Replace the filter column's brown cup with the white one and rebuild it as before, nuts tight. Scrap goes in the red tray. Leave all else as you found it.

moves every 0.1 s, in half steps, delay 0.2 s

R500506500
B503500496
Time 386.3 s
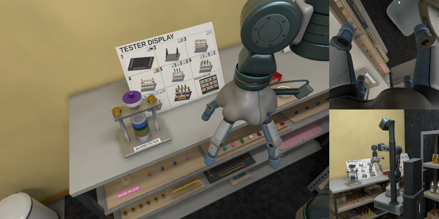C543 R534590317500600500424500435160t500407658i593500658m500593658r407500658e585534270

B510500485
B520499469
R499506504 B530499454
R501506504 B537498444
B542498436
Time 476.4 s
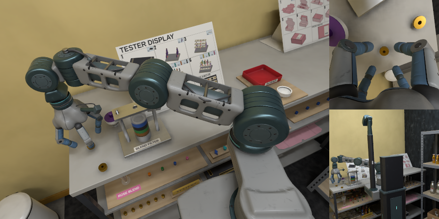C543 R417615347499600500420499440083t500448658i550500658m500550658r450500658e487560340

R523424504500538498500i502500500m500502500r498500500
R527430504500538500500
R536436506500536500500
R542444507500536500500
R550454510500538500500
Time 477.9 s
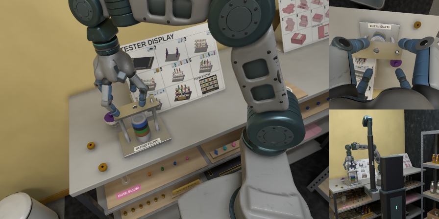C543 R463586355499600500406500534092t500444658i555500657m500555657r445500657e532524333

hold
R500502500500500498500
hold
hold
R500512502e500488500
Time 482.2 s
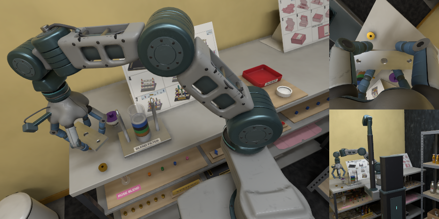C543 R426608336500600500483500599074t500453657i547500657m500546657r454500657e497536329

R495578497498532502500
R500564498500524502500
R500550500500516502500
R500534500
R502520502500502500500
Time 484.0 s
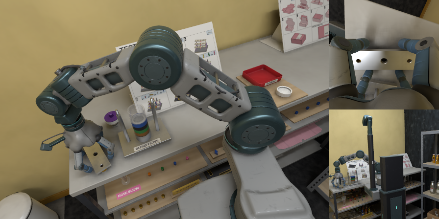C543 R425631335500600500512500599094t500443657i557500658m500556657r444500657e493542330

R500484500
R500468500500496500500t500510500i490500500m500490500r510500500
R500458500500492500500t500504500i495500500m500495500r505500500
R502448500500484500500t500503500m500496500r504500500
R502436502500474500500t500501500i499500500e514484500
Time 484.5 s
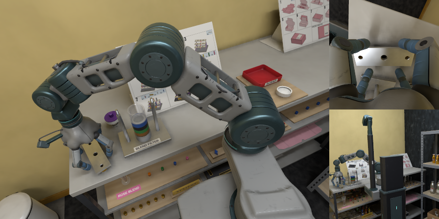C543 R425625335500600500509500600083t500449657i551500658m500551657r449500657e494540329

R504428501500466500500t500505500i493500499m500493499r507500499e516484499
R509424503500464500500i495500500m500495500r505500500
R511428504500462498500i495500500m500495500r505500500
R514432508500462498500t500507499i489500498m500490498r510500498
R518436511500462500500t500501500i501500500m500501500r500500501
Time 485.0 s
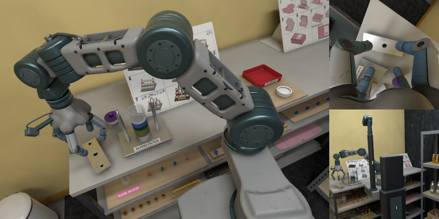C543 R427606336500600500480500598074t500453657i546500657m500546657r454500657e499535329

R522440510500462500500i503500501m500503501r497500501
R529446513500464500500t500497501i505500501
R531454515502464498500
R540462520502462498500
R546468523500462500500
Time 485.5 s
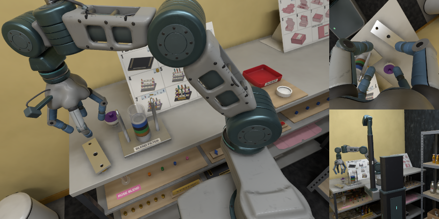C543 R433590339500600500447500585073t500454658i546500658m500546658r454500658e505530330

R555480527500464500500
R566490531500464498500
R573500534500462498500
R577506538500462500500
R575508538500464500500
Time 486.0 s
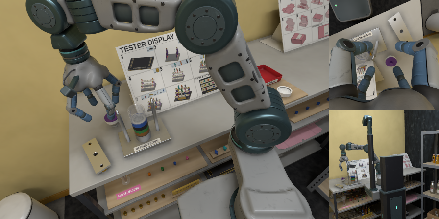C543 R449585347500600500421500562074t500453658i546500658m500546658r454500658e519526332

R571506535502466500500
R555506527502474498500
R540506518500482498500
R520504511500490498500
hold
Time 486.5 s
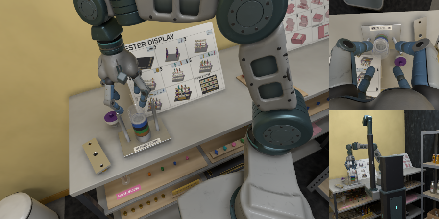C543 R465586354500600500408500538074t500453658i546500658m500546658r454500658e534523332

R502502500500500500500
hold
hold
hold
R498514500
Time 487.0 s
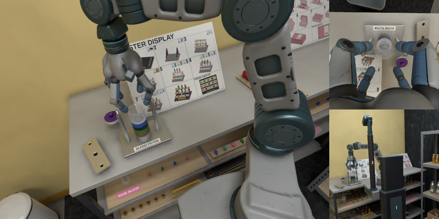C543 R466586355500600500407500537074t500453658i546500658m500546658r454500658e535523332

R500530502
R500554502
R500576500
R500592498
R500598500
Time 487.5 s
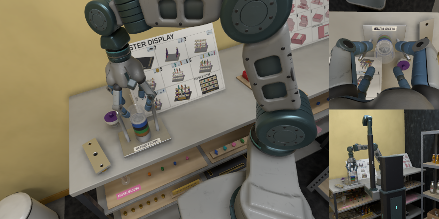C543 R466596355500600500407500537074t500453658i546500658m500546658r454500658e534524332

R502588500
R502572500t500501500i499500500m500499500r501500500
R500550500t500504499i494500499m500493499r506500499
R500530500t500503500i497500500m500497500r503500500
R500514500t500505499i493500498m500493498r507500498
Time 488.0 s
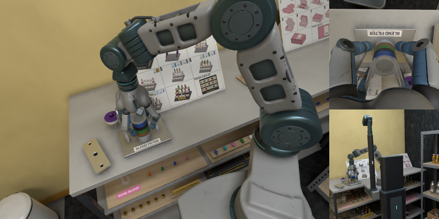C543 R466617355500600500407500537071t500455657i545500657m500545658r455500658e530527334

Rt500500501i499500500m500499500r501500500
Ri501500500m500501500r499500500
Rt500505500i496500501m500496501r504500501
Rt500502499i499500500m500499500r501500500
Rt500506498i492500498m500492498r508500498
Rt500505500i496500500m500495500r504500500
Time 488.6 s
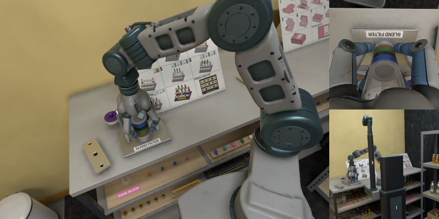C543 R466618355500600500407500537061t500460658i540500657m500540657r460500657e530528334

Rt500503501
Rt500498501i502500501m500501501r498500501
Rt500503499i494500498m500494498r506500498
Rt500508497i487500496m500487495r513500496
Rt500511496i482500494m500482494r517500494
R500492500
R500480500i484500494m500484494
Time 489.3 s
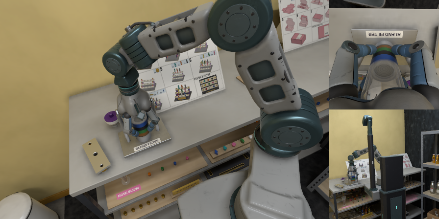C543 R466618355500600500407500537051t500464657i535500657m500534657r465500657e530528334

R500460500
R500440500
R500416500
R502400500
R504396501
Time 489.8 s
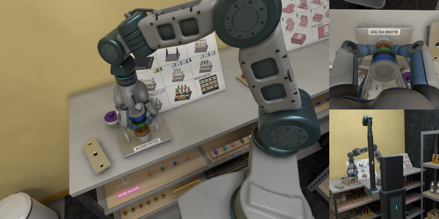C543 R466605355500600500407500537050t500465657i535500657m500534657r465500656e533525333

R514402508
R542428521
R571456535
R591486545
R596512549
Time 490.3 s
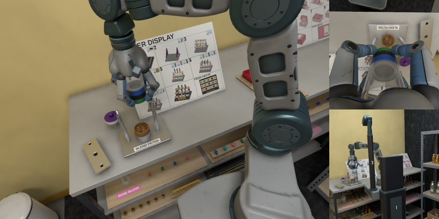C543 R474583359499600500407499537050t500465657i535500657m500534657r465500656e541521331

R589540546
R578564541
R560586532
R544600523
R531606515
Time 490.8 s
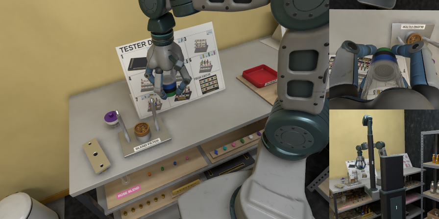C543 R496595370500600500407500537050t500465657i535500657m500534657r465500656e555520330

R522608510
R513606506
R507600503
R502580500
R500560500e486516513
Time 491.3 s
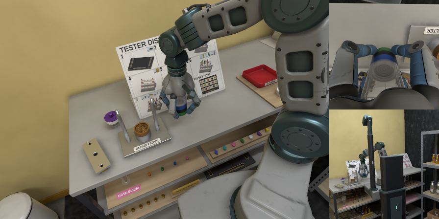C543 R502623373500600500407500537050t500465657i535500657m500534657r465500656e551523334

R500538500e491516508
R500522500
R500510500
hold
hold
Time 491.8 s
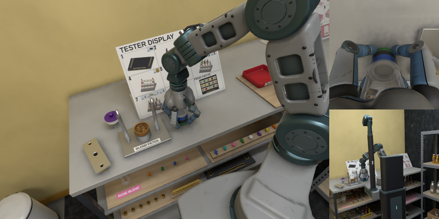C543 R502632373500600500407500537050t500464657i535500656m500534657r465500656e548526337

Rt500505499i492500498m500492498r508500498
Rt500499500i500500501m500499500r499500500
Rt500498500i502500500m500502500r498500500
Rt500496500i504500500m500504500r496500500
Rt500492500i508500500m500510500r491500500
Rt500492500i508500500
hold
Ri503500500
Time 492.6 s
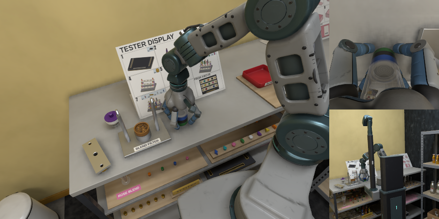C543 R502632373500600500407500537068t500456657i543500657m500543657r457500657e548526337

R500496500
R500482500t500500501r499500501
R500458500
R500432500
R500412500
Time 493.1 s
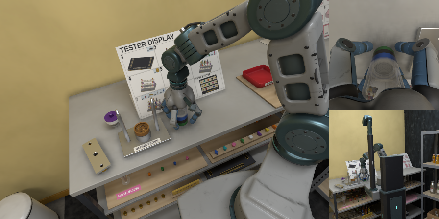C543 R502628373500600500407500537072t500454658i546500657m500545657r454500657e550524335

R500402500
R489406496m500501501
R471420485
R449436474
R427446462
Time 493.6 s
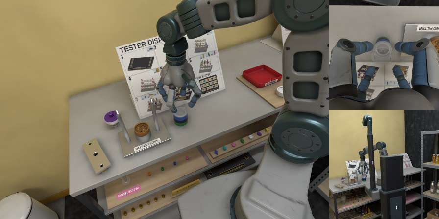C543 R499604372499600500407499537073t500454658i546500657m500546658r454500658e555520330

R411454456
R405458453
R409464453
R415466456
R433474465
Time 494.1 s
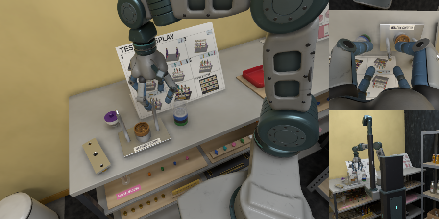C543 R477590361500600500407500537073t500454658i546500657m500547658r454500658e543521331

R454484477
R476492488
hold
R500502500500500500500
hold
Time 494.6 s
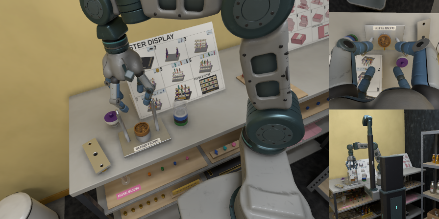C543 R466586355500600500407500537073t500454658i546500657m500547658r454500658e534521332

R500502500
hold
R500508500
R500522500
R500546500500502500500
R500574500
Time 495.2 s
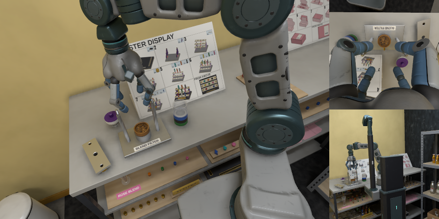C543 R466588355500600500407500537073t500454658i546500657m500547658r454500658e534522332

R502596500e493516505
R502608500
R502604500
R500592500
R500570500t500503499i498500500m500496499r504500499
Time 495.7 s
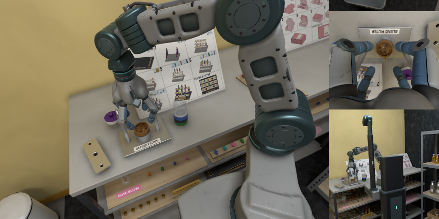C543 R466611355500600500407500538073t500454658i546500657m500547658r454500658e531525333

R502544500t500507499i491500499m500489498r510500498
R500524500t500503499i497500500m500496499r504500499
Rt500507499i490500498m500490498r510500498
Rt500498501i502500501m500503501r497500501
hold
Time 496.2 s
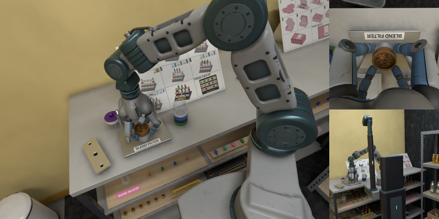C543 R466622355500600500407500538060t500460657i540500657m500539657r461500656e528527334

Rt500503501i498500501m500497501r502500501
Rt500509500m500496500r504500500
Rt500506500i495500500m500495500
Rt500505500i495500500m500495500r504500500
Rt500500499i499500500m500499500
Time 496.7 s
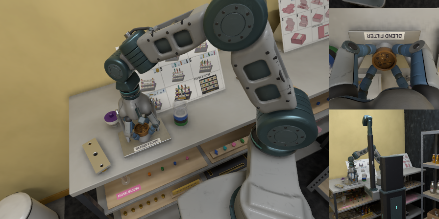C543 R466622355500600500407500538053t500465658i537500658m500537658r463500657e528527334

Rt500502499i499500499m500498499r501500500
Rt500506498i491500497m500491497r507500498
Rt500511497i484500495m500484495r513500496
Rt500514495i480500493m500480493r518500493
hold
R500496500
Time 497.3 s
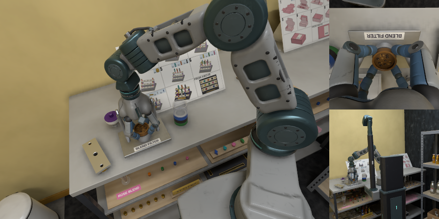C543 R466622355500600500407500538050t500466657i535500657m500536657r465500657e528527334

R500486500t500512496m500480493
R500466500
R500442500
R500418500
R500402500
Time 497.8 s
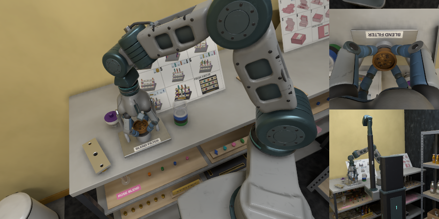C543 R466615355500600500407500538050t500467657i535500657m500536657r465500657e530526333

R502394502
R505394503
R525412514
R556442533
R583472549
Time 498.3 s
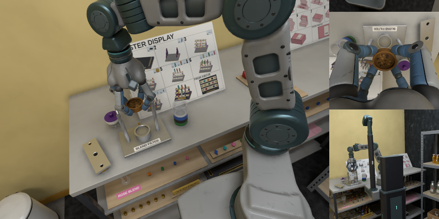C543 R468588356500600500407500538050t500467657i535500657m500536657r466500657e536521332

R595494555
R597508555
R597516556
R595520557
R595522555
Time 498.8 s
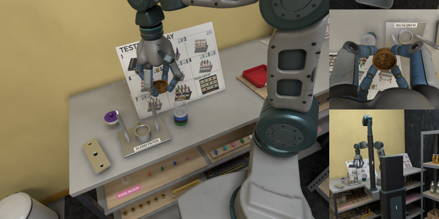C543 R492586370500600500407500538050t500467657i535500657m500536657r466500657e552519330

R595524555
R595524555
R595524555e535506502
R595524555
R597524555
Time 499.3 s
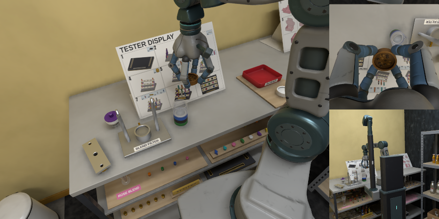C543 R517592385500600500407500538050t500467657i535500657m500536657r466500657e563519329

R593524555
R593524555
R595524555
R595524555
R595526555
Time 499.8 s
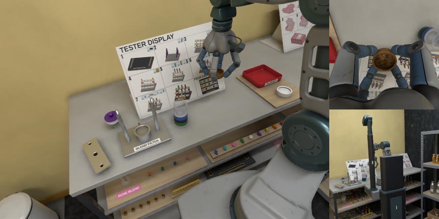C543 R543598399500600500407500538050t500467657i535500657m500536657r466500657e570521333

R595526555
R595526557
R593526555t500511496i482501493r517501493
R593526555i482501493r517501493e530532546
R593526555i482501493r517501493e532536547
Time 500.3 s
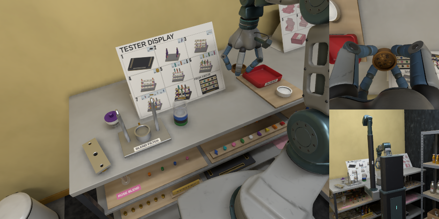C543 R568604414500600500407500538050t500467657i535500657m500536657r466500657e576526344

R595528555i482501493r517501493
R588528554i482501493m501480492r517501493
R579526549i482501493r517501493
R564524540i482501493m501480492r517501493
R543520525i482501494m501480493r517501494
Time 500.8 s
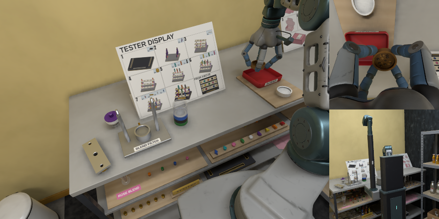C543 R593611428499600499407500538050t500466657i535500657m500536657r466500656e585536357

R521514515i482501494m501480493r517501494
Ri482502494m501480493r517501494
Ri481502493m501480493r517502494
Ri481502493m501480493r517502494
Ri481502493r517502494
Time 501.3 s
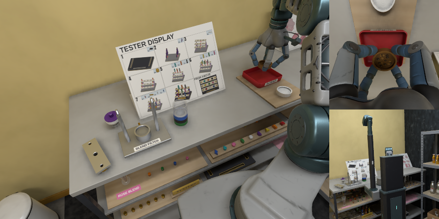C543 R599613432500600500407500538050t500466657i535500657m500536657r466500657e587540361

Ri481502493m501480492r517502493
Ri481502493m501480492r517502493
R498510502i481502493m501480493r517502494
R499524506i481502493m501480493r517502494
R499544506i481502493m501480493r517502494
R501558504i481502493m501480493r517502494
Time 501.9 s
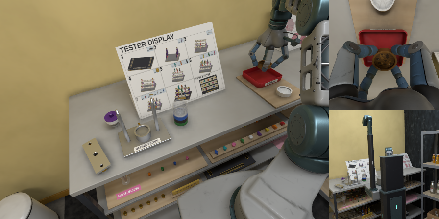C543 R599615432500600500407500538050t500466657i535500657m500536657r466500657e587541362

R500558500t500511497i481502493m501480493r517502494
R500550500i481502493m501480493r517502494
R500534500i481502493m501480493r517502494
R500520500i481502493m501480492r517502493
R500510500i481502493m501480492r517502493
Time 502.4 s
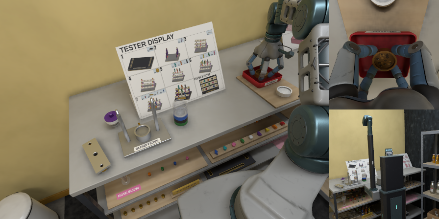C543 R599628433500600500407500538050t500466657i535500657m500536657r466500657e587544364

Ri481502493m501480492r517502493
Ri481502493m501480493r517502494
Ri481502493m501480493r517502494
Rt500509497i486501495m501485495r513501496
Rt500503500i495500499m500495499r504500499
Rt500499500i501500500m500501500r499500500
Rt500497500i503500500m500503500r497500500
Rt500495500i505500500m500505500r495500500
Rt500488500i511500500m500511500r489500500
Ri508500500m500507500r492500500
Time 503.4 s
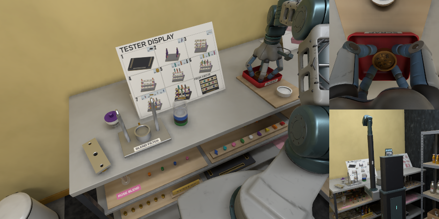C543 R599629433500600500407500538055t500464658i537500657m500538658r463500657e587544364

Rt500491500
Rt500498500
hold
R500500500t500502500
R500490500
R500476498
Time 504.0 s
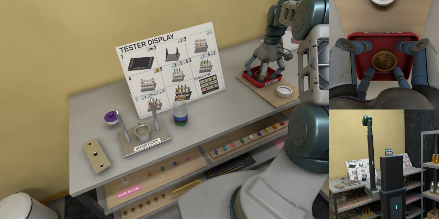C543 R599629433500600500407500538074t500452658i546500658m500546658r454500657e587544364

R502458498
R505446491e503484483
R516452465e514474463
R529468434
R538486412
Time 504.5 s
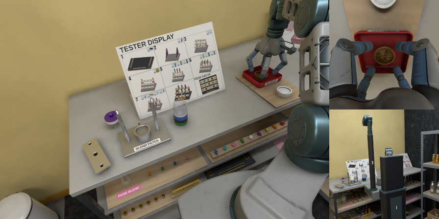C543 R599619431500600500407500538073t500454658i546500658m500546658r454500657e588540359

R539498408
R538504412
R533504421
R523504443
R514502465
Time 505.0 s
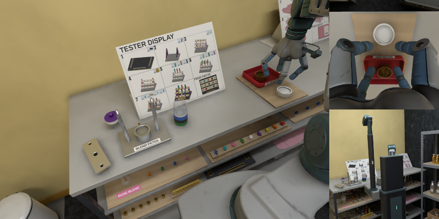C543 R609616409500600501407500538073t500454658i546500658m500546658r454500657e594530340

R508502486
hold
R500504500
hold
R500504500
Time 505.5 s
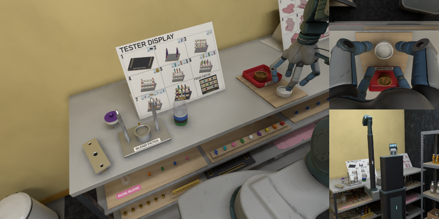C543 R612617402500600500407500538073t500454658i546500658m500546658r454500657e595528336

R500514502
R501528504
R500548502
R500558500t500501500i499500500m500499500
R500550498t500504499i494500499m500494499r505500500
